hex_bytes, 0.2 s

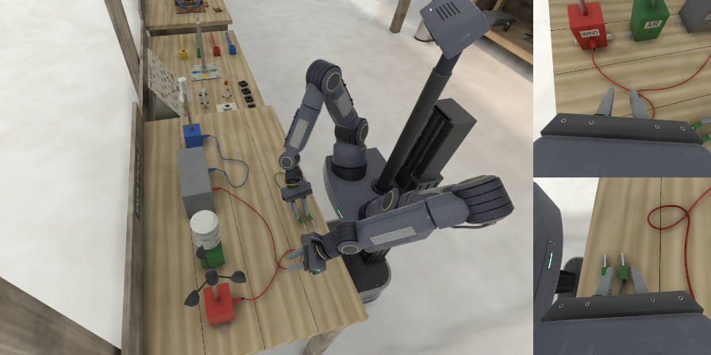R 166 968 644, 25 80 -55, -91 0 -41, 29. L 105 882 403, -62 78 3, 4 0 100, 29. Base. Camera 1010, 2 76 65, 100 -3 0

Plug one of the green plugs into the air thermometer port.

78780E8938107FF7F1BB9800800800800800800BD3800800800
